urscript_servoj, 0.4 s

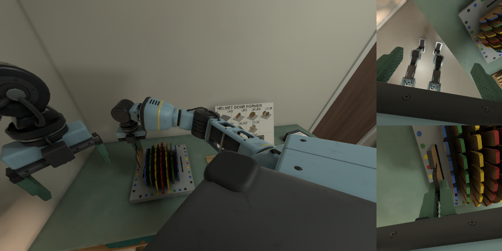R joints 92 31 -71 74 72 -98 80, 587 -235 194, 5 -5 -100, -64 -77 0, 5. L joints 115 6 -78 86 -81 104 -98, 431 -31 358, 0 0 -100, 0 -100 0, 110. Torso joints 484. Base. Head -49 34. Camera 115 -66 625, 54 -62 -56, -75 -66 0
servoj([1.6086, 0.5462, -1.2444, 1.3000, 1.2547, -1.7018, 1.3888]) # right
rq_move(243) # right
servoj([2.0101, 0.1096, -1.3573, 1.5020, -1.4144, 1.8107, -1.7114]) # left
rq_move(0) # left
set_torso([0.484])
set_base([0.000, 0.000, 0.0000])
set_head([-0.8506, 0.6001])

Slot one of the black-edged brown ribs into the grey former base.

servoj([1.5367, 0.5447, -1.2932, 1.2762, 1.2197, -1.5886, 1.3825]) # right
rq_move(254) # right
servoj([2.0141, 0.1097, -1.3552, 1.5029, -1.4131, 1.8126, -1.7099]) # left
set_torso([0.483])
set_base([0.000, 0.000, -0.0002])
